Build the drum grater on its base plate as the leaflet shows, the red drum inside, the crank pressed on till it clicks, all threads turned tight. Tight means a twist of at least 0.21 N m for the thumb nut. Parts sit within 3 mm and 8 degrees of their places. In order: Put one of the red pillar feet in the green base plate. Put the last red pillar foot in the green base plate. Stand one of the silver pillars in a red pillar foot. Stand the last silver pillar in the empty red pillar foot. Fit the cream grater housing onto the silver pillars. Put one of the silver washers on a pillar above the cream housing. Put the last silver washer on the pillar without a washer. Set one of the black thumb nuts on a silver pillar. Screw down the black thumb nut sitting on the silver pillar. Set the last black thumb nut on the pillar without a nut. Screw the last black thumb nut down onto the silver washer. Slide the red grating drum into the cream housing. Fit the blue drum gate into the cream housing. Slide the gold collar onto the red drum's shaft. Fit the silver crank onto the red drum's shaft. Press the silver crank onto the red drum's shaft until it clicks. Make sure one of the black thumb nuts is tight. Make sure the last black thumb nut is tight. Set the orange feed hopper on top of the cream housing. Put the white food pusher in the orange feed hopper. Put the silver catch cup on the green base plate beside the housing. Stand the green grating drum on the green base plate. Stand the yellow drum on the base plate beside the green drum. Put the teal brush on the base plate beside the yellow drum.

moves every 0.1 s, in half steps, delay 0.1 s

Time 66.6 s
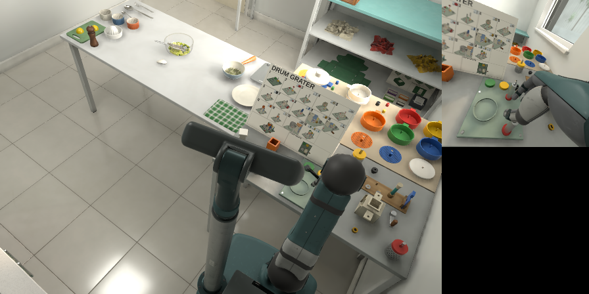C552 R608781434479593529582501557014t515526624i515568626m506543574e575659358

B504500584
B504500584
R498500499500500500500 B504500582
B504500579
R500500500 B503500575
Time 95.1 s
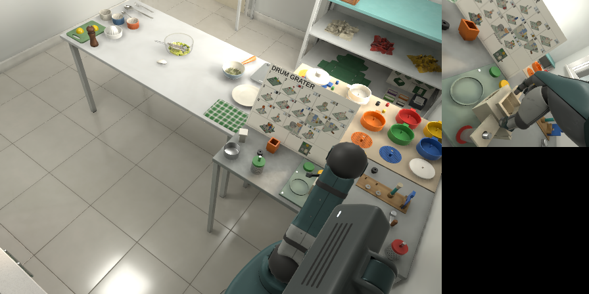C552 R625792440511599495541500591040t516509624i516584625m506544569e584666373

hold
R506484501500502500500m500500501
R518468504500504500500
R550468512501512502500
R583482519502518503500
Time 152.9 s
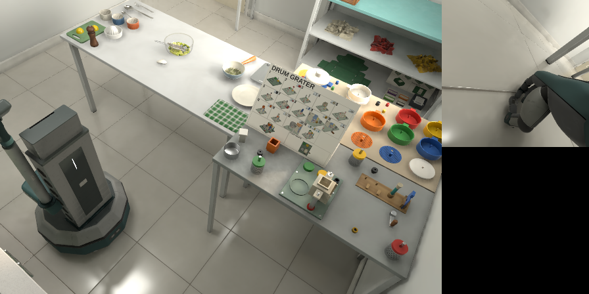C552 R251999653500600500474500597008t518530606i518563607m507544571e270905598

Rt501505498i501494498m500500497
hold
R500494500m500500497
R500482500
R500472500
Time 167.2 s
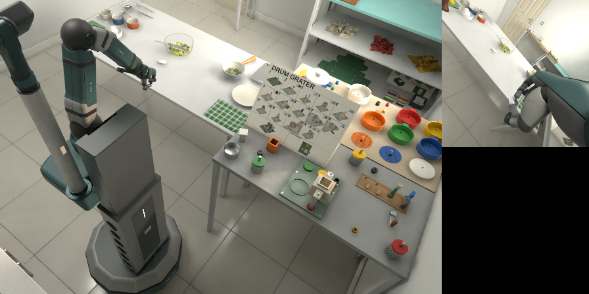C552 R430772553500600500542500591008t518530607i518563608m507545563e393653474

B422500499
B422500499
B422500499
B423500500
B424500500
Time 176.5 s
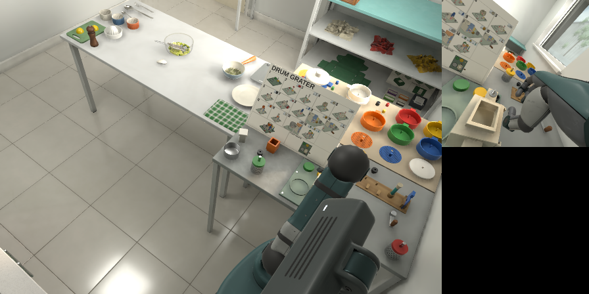C552 R640785440503597523578483561016t517525607i517569608m507544574e584665370

R596538552519524508500
R582556543517520505500
R567568534515516503500
R542566521
R519552508506504501500
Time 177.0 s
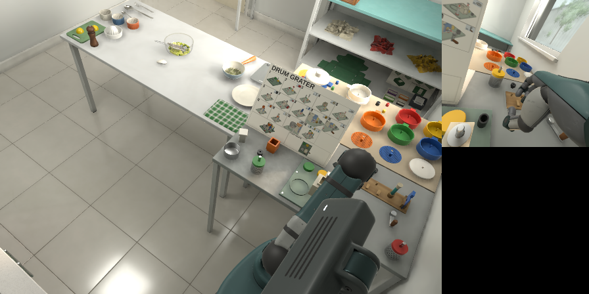C552 R661798452503593537588481543016t517525607i517569608m507544574e599681381

R506530501
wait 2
R500500500500500500500
hold
Rt501498504i499503506
Rt501489513i498515515
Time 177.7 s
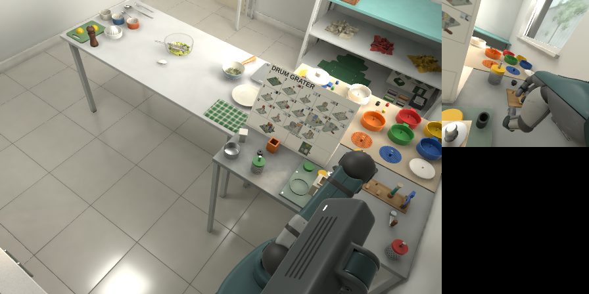C552 R662803453503592538589480542016t517525607i517569608m507544574e602687384

Rt500475517i498528516
Rt498467512i499531509
Rt498475505
Rt498487500i501509499
Rt499495499
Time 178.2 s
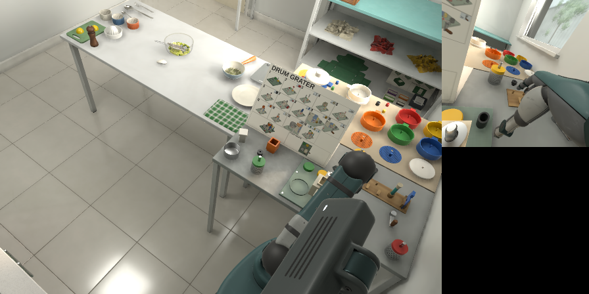C552 R662803453503592538589480542068t516491624i515604624m507544574e602687384

Ri500501500
R502500499t500507501i500495502
R511502504503502500500t500511501i500489501
R520506510504506502500t500514501i500487501
R534510517508508504500t500511500i500488500
R544512521511512504500t499511500i499488500
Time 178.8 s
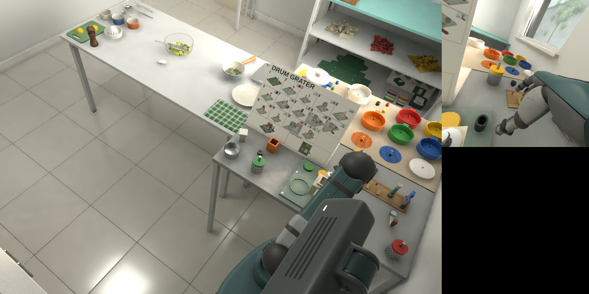C552 R664803454503592539590480540054t516499625i516594626m507544574e603689384

R555516525514514505500t499511500i499487500
R561516529517514505500t500512500i500488500
R565518531517516505500t500504500i500498500
R565516531517516505500t500501500i500497500
R566518529517514505500t500502500i500498500
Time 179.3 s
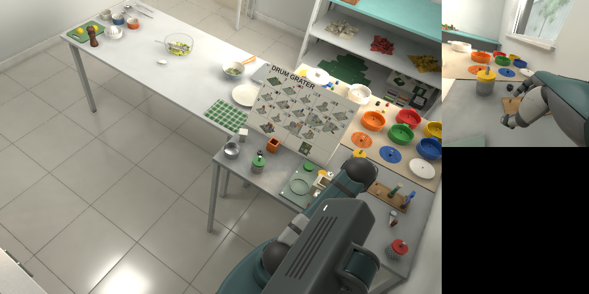C552 R678807461504587550594480526031t515515625i515578625m507544574e609700387

R565518528517514505500
R562516527517514505500t500501500
R558514526517512505500t501505499i501494499m500500499
R546512520512510503500t500501500i500499500m500500501
R537510514510508503500i500501500
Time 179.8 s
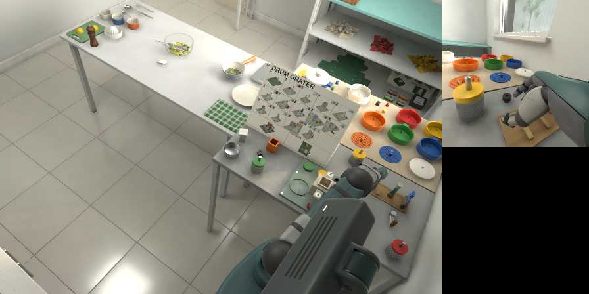C552 R694811470506579561598483512028t515516625i515575625m507544574e615716389

R526506510507506502500
R518506506506504501500
R511502504
R507502502
R504500499
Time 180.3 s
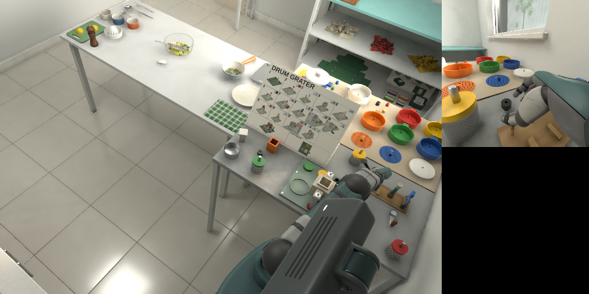C552 R700813473508575565598484507028t515517625i515576625m507544575e617724389

hold
hold
R500500500
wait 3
R510506513
R523514526
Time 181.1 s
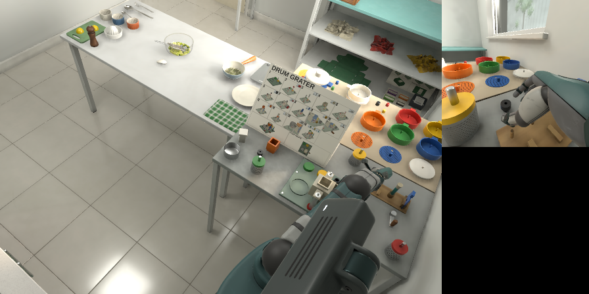C552 R701813473508575565598484507028t515517625i515576625m507544575e617725389

R528518532
R527518527
R515528516
R507536505t500506500i500495500
R500530500
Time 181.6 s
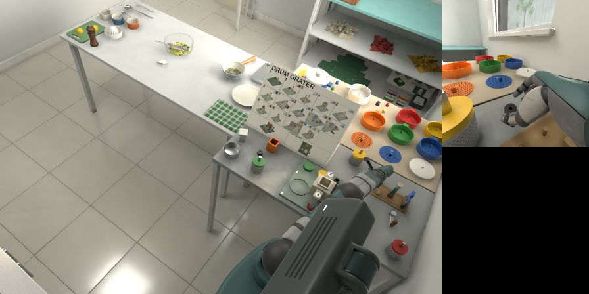C552 R707818479507576565598484507028t515517625i515576625m507544575e617741390

R500514500
R500504500t500503499i500498500m500500499
Rt500507499i500494499m500500497
Rt500502500i500498500m500500499
Rt500505499i500495499m500500498
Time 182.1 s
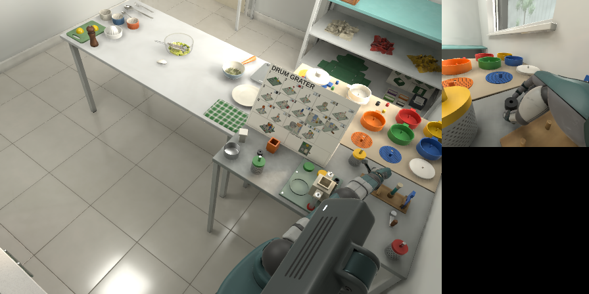C552 R707822479508575565598484507018t515524624i515571625m507544574e617747390

Rt500499500i500501500m500500502
Rt500504499i500496499m499500500
Rt500506499i501493499m500500497
Rm500500497
Rm500500497
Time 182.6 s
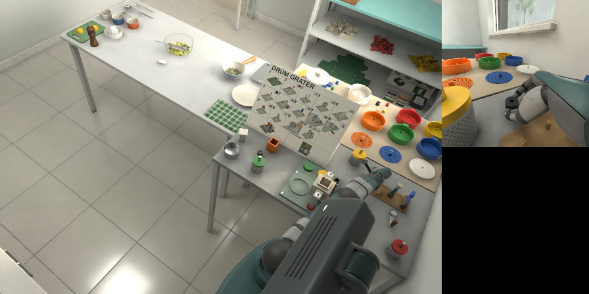C552 R707822479508575565598484507014t515527624i515568625m506543572e617747390

Rt501507499m500500497
Rm500500497
Rm500500497
R500496500
R494476499500500500500i501493499m500500497
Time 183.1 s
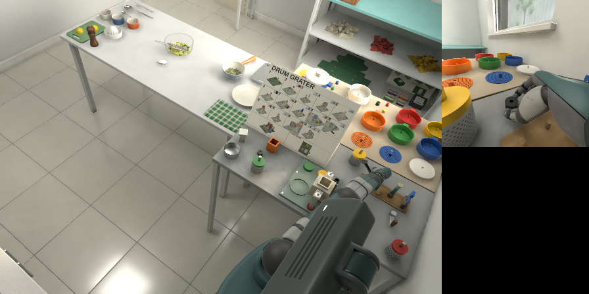C552 R707822479508575565598484507013t515527624i516567625m506543567e617747390

R485454497
R454436490500498500500
R421432483500494500500m500501498
R397432476500492500500
R388438471500492500500
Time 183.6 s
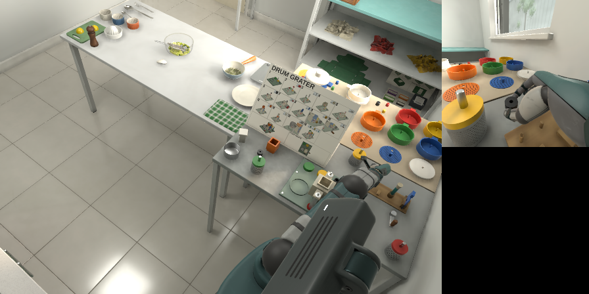C552 R698811477507575566598484509013t515527624i516567625m506544564e615724391

R384444469500492503500
R383446467500492503500
R382450463498492501500
R381452459498490501500
R383456455498490501500
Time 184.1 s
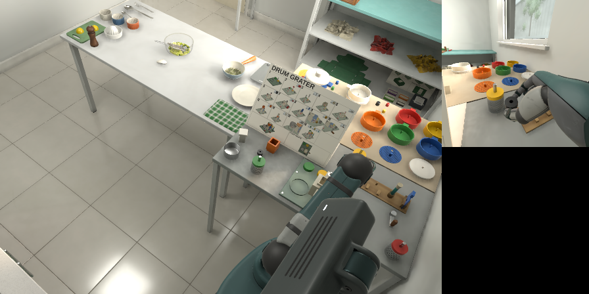C552 R669796468502575567597484515013t515527624i516567625m506544563e604693388

R385460453501490502500
R392466453501492502500
R404474456500492503500
R431486467498494501500
R456496483
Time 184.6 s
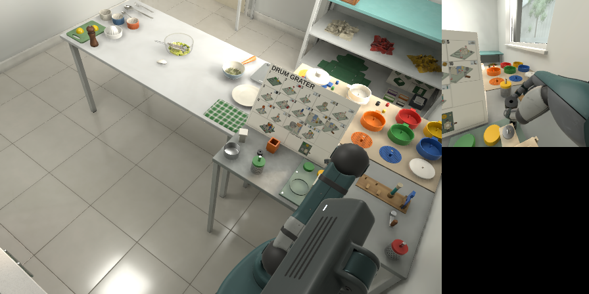C552 R641786455497575567596484522013t515527624i516567625m506544563e591675380

R478502494
R489504499
R496502501500500500500
hold
hold
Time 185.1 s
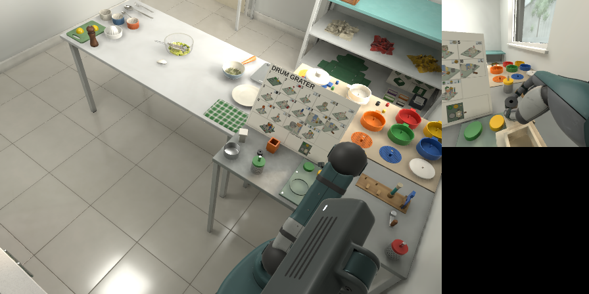C552 R635786452496575566596484524013t515527624i516567625m506544563e589673380

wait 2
R500504500501500502500
R500508500502502503500
R502508499
R502508499
R500506500
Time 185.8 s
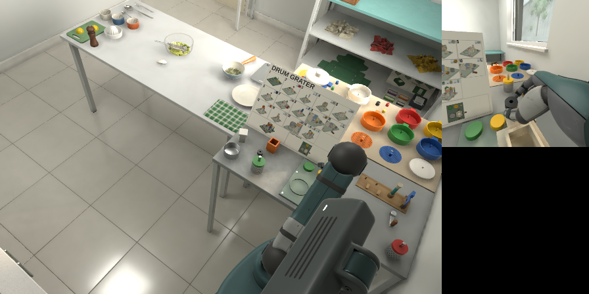C552 R635787452495574567596485523013t515527624i516567625m506544563e589674380

R500508500
R500512500
R500516500t500505499i500495499
R499516498t499501500i500498500
Rt499499500i500501500
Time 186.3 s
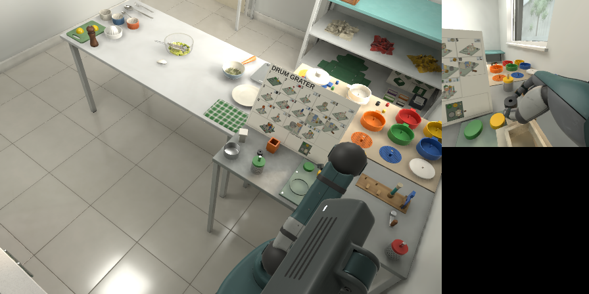C552 R635790452495574567596485523013t517527624i516567625m506544563e590676382

Rt500497500i501503500
Rt500496500i501504500
Ri500503500
Rm500499503
Rt499499500m500500506
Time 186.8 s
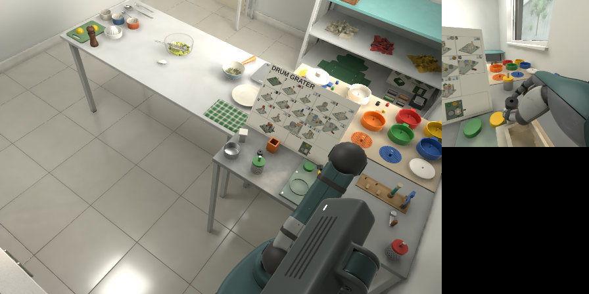C552 R635791452495574567596485523019t516523624i516571626m506544563e591676382

R500498500499500498500t499499500m500500506
R501498502492494496500m500500506
R501498504481488492500m500500505
R499496506470480488500m500500504
R499494506462474484500m500500503
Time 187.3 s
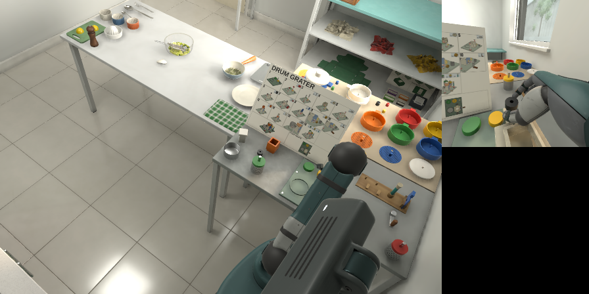C552 R636791452495578562595484528020t515522624i516572626m506544571e590675381

R501494507459470484500
R501496507458468485500
R501496507458464485500
R499496508460462485500
R499498508462462487500
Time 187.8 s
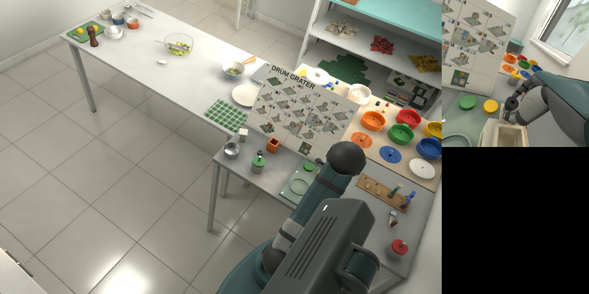C552 R636790453495596529581487557020t515522624i516572626m507544574e587672379

R501498507466464489500
R499498506473472491500
R500498503481480495500
R498500501490488497500
hold
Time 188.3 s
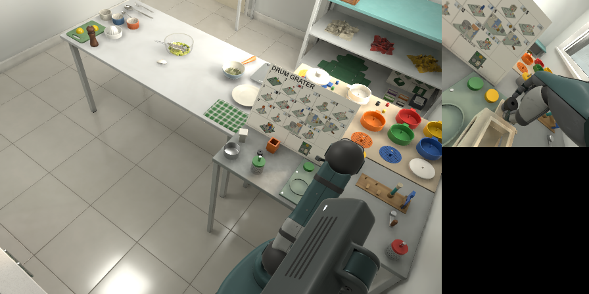C552 R636790453500600501561499580020t515522624i516572626m507544574e586672380

R498500501500500500500
R500500500
Rt500505500i500495500
hold
Rt500505500i500495500
Rt500499500i500494500
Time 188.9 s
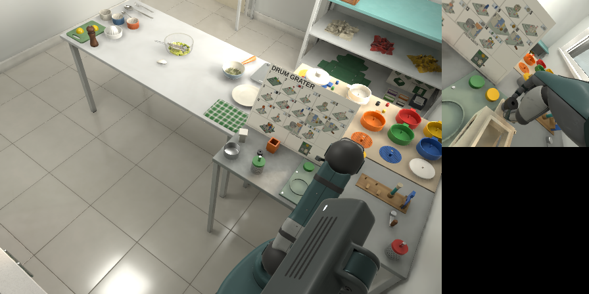C552 R636790453500600500559500581016t515524625i516568626m507544574e586672380

Ri500494500
Rt500505499i500496499
Rt501511498i501494498m500500497
hold
Rt501511498i501492498m500500497
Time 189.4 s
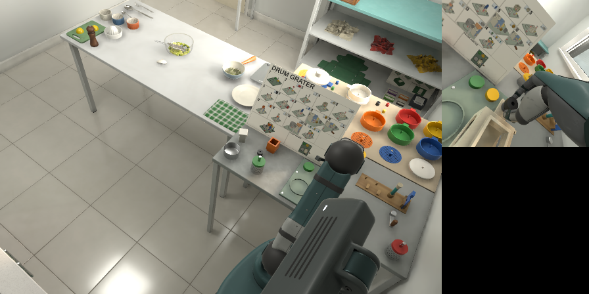C552 R636790453500600500559500581014t515525624i516566626m507544573e586672380

Rm500500497
Rt500509498m500500497
Rm500500497
hold
Rm500500497
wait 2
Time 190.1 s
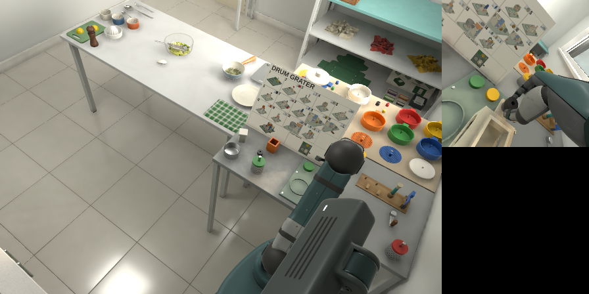C552 R636790453500600500559500581014t515525624i516566626m507544567e586672380

Rm500500497
hold
hold
Rm500501499
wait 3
Rt500504499i500497499m500500501
Rt500496500i500504500m500500502
Rt498496500i502505500m500499503
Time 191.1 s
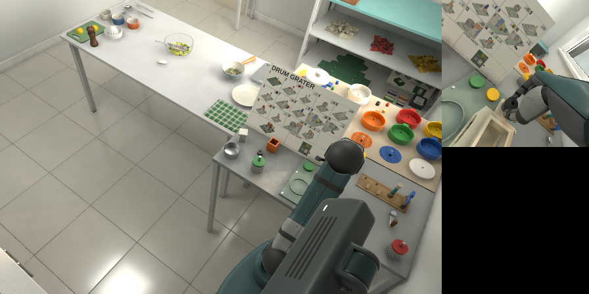C552 R636790453500600500559500581015t515525624i515566626m507545563e586672380

Rt493498500i508503500m500499503
Rt486502500i513498500m500500503
Rt483507500i515493500
Rt488509500i510491500m500500502
Rt497510500i503491500
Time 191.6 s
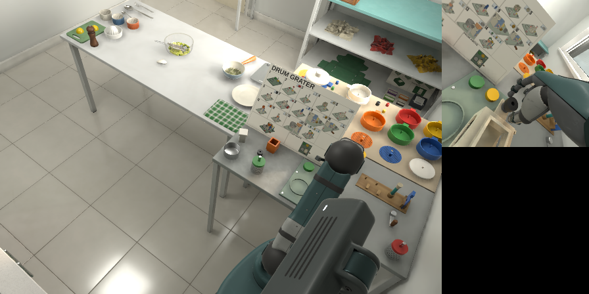C552 R636790453500600500559500581014t499525625i530565626m507544567e586672380

Rt505510500i496490499
Rt508510499i494490497m500500501
Rt508505500i495493498
Rt508504500i495494498
Rt509503500i494495498
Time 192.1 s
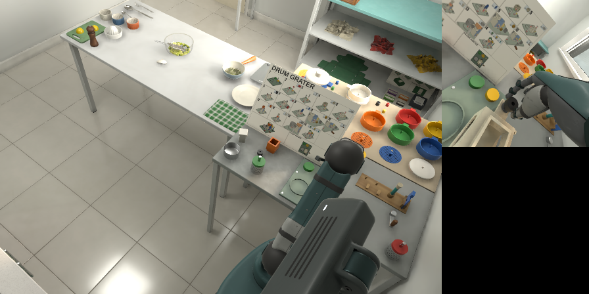C552 R636790453500600500559500581003t500533625i530559626m507544569e586672380

Rt510503499i493495497
Rt512504498i493495497
Rt512505498i492495497
Rt513506498i493494498m500500501
Rt512508498i494493498
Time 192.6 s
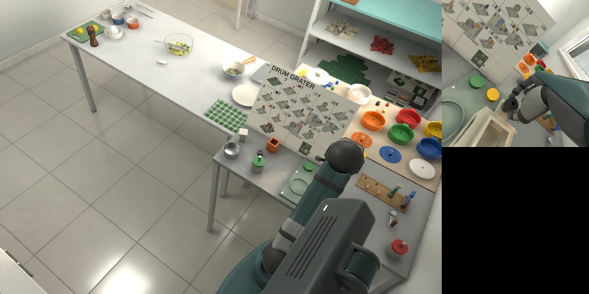C552 R636790453500600500559500581012t507527624i521564626m507544569e586672380

Rt510509498
Rt505499500i497501500
Rt503496500i498504500
Rt502495500i499505500
Rt496497500i504503500
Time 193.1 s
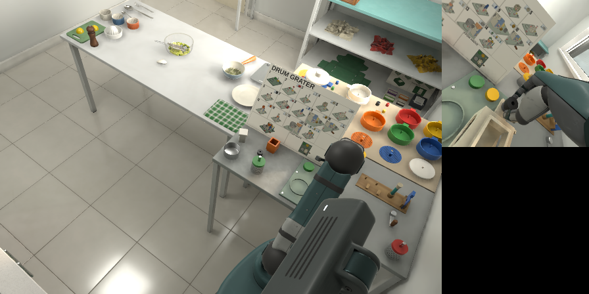C552 R636790453500600500559500581017t515523625i515567626m507544570e586672380

Rt488501500i511500500
Rt483506500i517494500
Rt484509500i514492500
Rt492510499i507491499
Rt502510500i499491499
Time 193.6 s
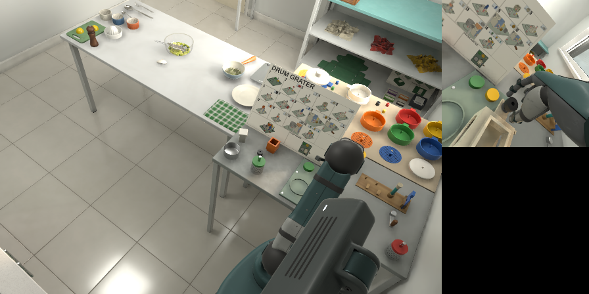C552 R636790453500600500559500581012t498527625i532564626m507544570e586672380

Rt508511500i495490498
Rt509506500i494492498
Rt508505500i495494498
Rt508504500i494495498
Rt509504499i494495497
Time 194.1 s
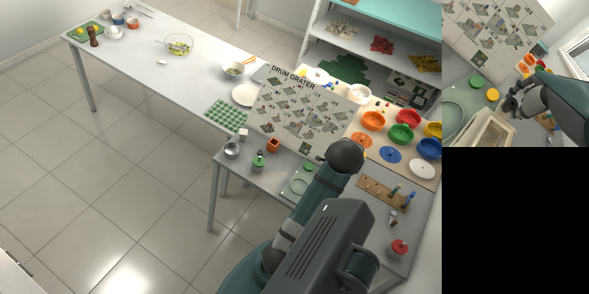C552 R636790453500600500559500581004t501532625i529559626m507544570e586672380

Rt511504499i493495498
Rt512504498i492495497
Rt513505498i492494497
Rt512507498i493493498
Rt511509498
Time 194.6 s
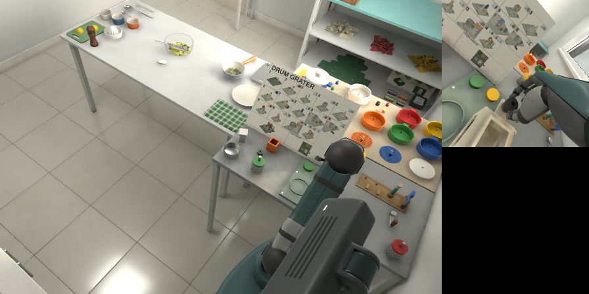C552 R636790453500600500559500581013t509526625i519564626m507544570e586672380

Rt506500500i497501500
Rt504497500i498503500
Rt503496500i499505500
Rt499497500i502504500
Rt491499500i509501500
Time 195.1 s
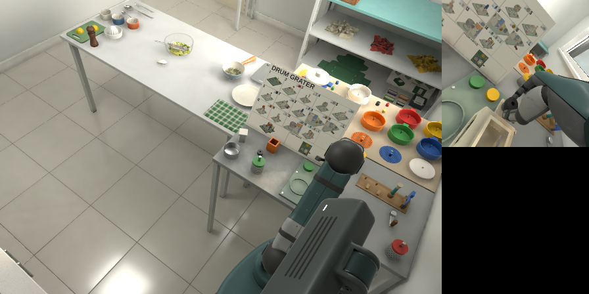C552 R636790453500600500559500581019t517522625i515568626m507544570e586672380

Rt484504500i515496500
Rt482508500i516492500
Rt489509499i510492499
Rt498510500i502491499
Rt505511499i495490498
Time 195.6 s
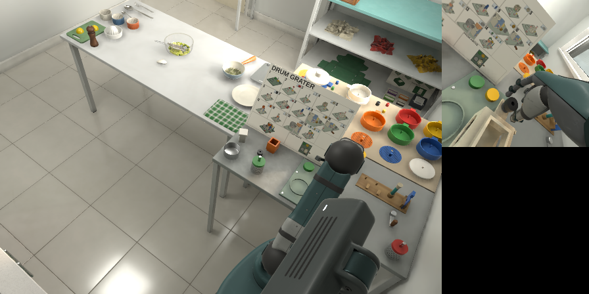C552 R636790453500600500559500581009t497529625i533562626m507544570e586672380

Rt508510500i494490498
Rt508505500i495494498
Rt508504500i495494498
Rt510503499i494495498
Rt511504499i493495498
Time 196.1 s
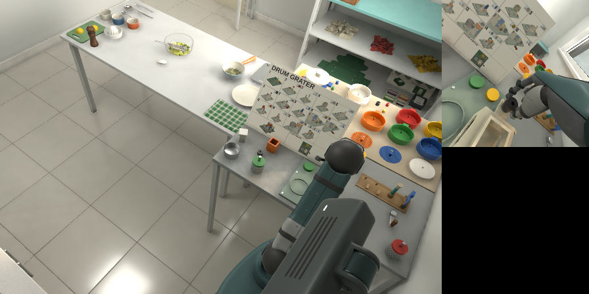C552 R636790453500600500559500581004t501532625i529559626m507544570e586672380

Rt512504498i492496497
Rt512505498i492495497
Rt512507498i492494497
Rt511508498i494493498
Rt509509498
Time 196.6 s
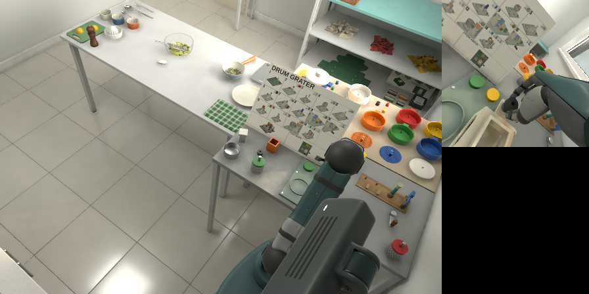C552 R636790453500600500559500581013t511526625i518564625m507544570e586672380

Rt505499499i498502500
Rt503496500i499505500
Rt501496500
Rt494498500i505503500
Rt486502500i513498500
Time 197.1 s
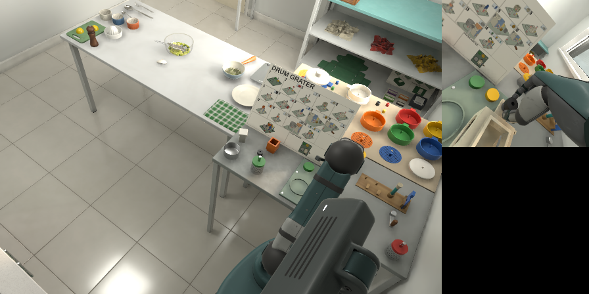C552 R636790453500600500559500581019t516522625i515569626m507544570e586672380

Rt482506500i517493500
Rt486509500i513491500
Rt494509500i505491500
Rt503510500i498491499
Rt508511499i494490497
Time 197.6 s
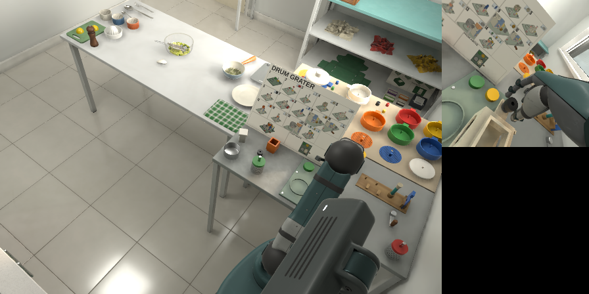C552 R636790453500600500559500581007t497530625i532560626m507544570e586672380

Rt509506500i495493498
Ri495494498
Rt509503500i494495498
Rt510504499i493495498
Rt511504498i492495497
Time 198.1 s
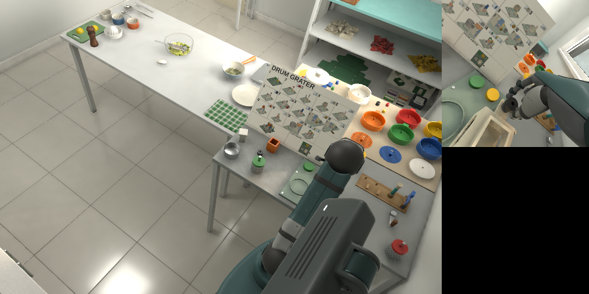C552 R636790453500600500559500581006t502531625i528560626m507544570e586672380

Rt512505498i492495497
Rt512506498i492494497
Rt511508498i493493498
Rt510509498
Rt505499500i497501500
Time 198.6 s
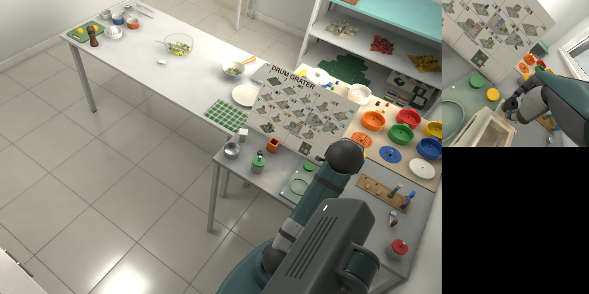C552 R636790453500600500559500581013t512526625i516565626m507544570e586672380

Rt503497500i499504500
Rt502496500i499505500
R500500500t497497500i503504500
Rt489500500i510500500
Rt483505500i516495500
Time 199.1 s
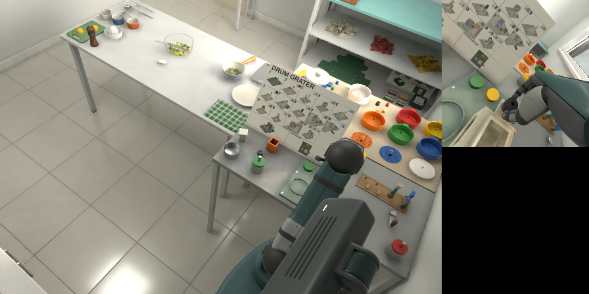C552 R636790453500600500559500581020t515522625i516570626m507544570e586672380

Rt483508500i515492500
Rt491509499i509491499
Rt500510500i500491499
Rt507511500i495490498
Rt508510499i494491498
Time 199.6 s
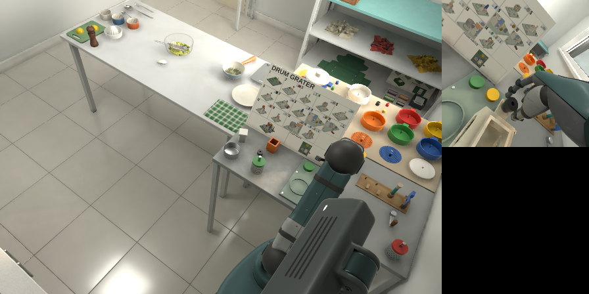C552 R636790453500600500559500581004t498532625i532559625m507544570e586672380

Rt508505499i495494498
Rt509504500i495494498
Rt510503500i494495498
Rt511504499i493495497
Rt512504498i492495497
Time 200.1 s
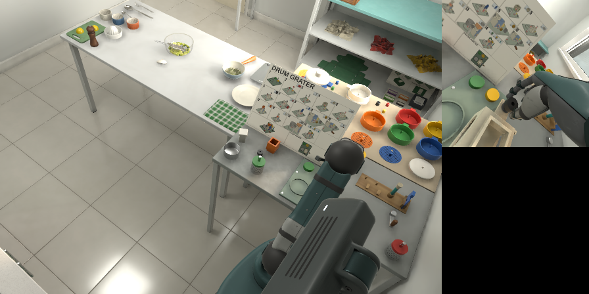C552 R636790453500600500559500581006t502531625i527561626m507544570e586672380

Rt512505498i492495497
Rt512507498i493493498
Rt511508498i495493498
hold
Rt505498500i498503500
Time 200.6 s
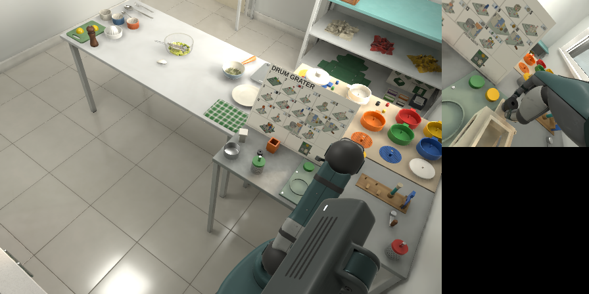C552 R636790453500600500559500581014t513526625i516565626m507544570e586672380

Rt503495500i498505500
Rt500496500i500505500
Rt493498500i507502500
Rt485503500i514498500
Rt482508500i517493500
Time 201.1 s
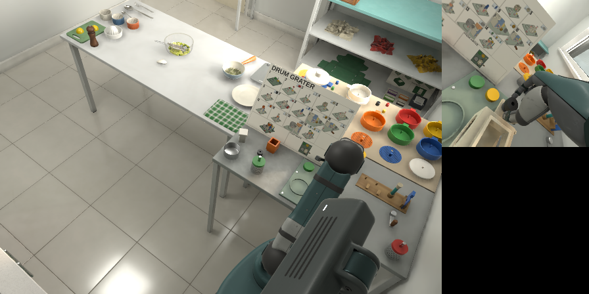C552 R636790453500600500559500581020t512521625i519569626m507544570e586672380

Rt487509500i512492500
Rt496510499i504491499
Rt504510499i496490498
Rt508510499i493489498
Rt508505500i494493498
